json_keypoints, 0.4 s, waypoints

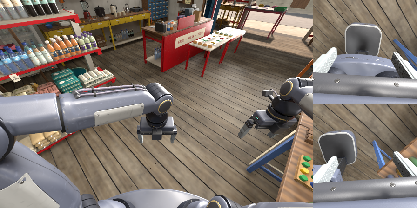R 322 -398 1150, 0 0 -100, 0 -100 0, 110. L 307 -2 1137, 0 0 -100, 0 -100 0, 110. Base. Head 0 45. Camera 52 0 1594, 71 0 -71, 0 -100 0
{"right": {"points": [322.6, -398.1, 1270.1, 322.4, -333.0, 1150.2, 322.4, -463.0, 1150.1]}, "left": {"points": [307.1, -1.8, 1256.7, 307.0, -66.9, 1136.8, 306.9, 63.1, 1136.7]}, "base": [0.0, 0.0, 0.000], "head": [0.000, 0.785]}

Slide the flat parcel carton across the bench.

{"right": {"points": [323.6, -398.1, 1269.8, 323.5, -333.0, 1149.9, 323.5, -463.0, 1149.8]}, "left": {"points": [308.2, -1.8, 1256.4, 308.0, -66.8, 1136.5, 307.9, 63.2, 1136.4]}, "base": [127.7, 1.8, -0.168]}
